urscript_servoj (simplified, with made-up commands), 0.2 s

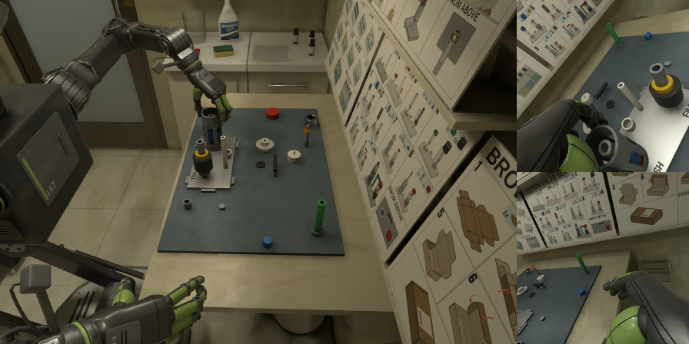R joints 74 98 -68 118 -48 41 -154, 401 -278 181, -1 82 -57, 100 1 -1, 96, tips 15 -12 123, 21 106 124, 4 106 125, -13 107 122, -28 104 102. L joints 132 82 -116 125 92 -64 19, 404 288 134, 0 0 -100, -90 44 0, 61, tips 15 -9 124, 24 -85 126, 6 -84 125, -10 -40 66, -22 -39 60. Torso joints 343. Base. Camera 563 -555 674, -2 74 -67, 100 2 0
right: servoj([1.2950, 1.7017, -1.1800, 2.0673, -0.8429, 0.7210, -2.6962])
right: rq_move(0)
right: set_thumb([0.015, -0.012, 0.123])
right: set_index([0.021, 0.106, 0.124])
right: set_middle([0.004, 0.106, 0.125])
right: set_ring([-0.013, 0.107, 0.122])
right: set_little([-0.028, 0.104, 0.102])
left: servoj([2.3080, 1.4234, -2.0286, 2.1844, 1.6116, -1.1224, 0.3286])
left: rq_move(94)
left: set_thumb([0.015, -0.009, 0.124])
left: set_index([0.024, -0.085, 0.126])
left: set_middle([0.006, -0.084, 0.125])
left: set_ring([-0.010, -0.040, 0.066])
left: set_little([-0.022, -0.039, 0.060])
set_torso([0.343])
set_base([0.000, 0.000, 0.0000])

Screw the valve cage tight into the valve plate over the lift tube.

right: servoj([1.2941, 1.7016, -1.1813, 2.0667, -0.8422, 0.7200, -2.6980])
left: servoj([2.3302, 1.3586, -2.0412, 2.2882, 1.3689, -1.2632, 0.9034])
left: rq_move(117)
left: set_thumb([0.015, -0.013, 0.124])
left: set_index([0.024, -0.081, 0.126])
left: set_middle([0.006, -0.080, 0.125])
left: set_little([-0.021, -0.039, 0.060])
set_base([0.000, 0.000, -0.0001])
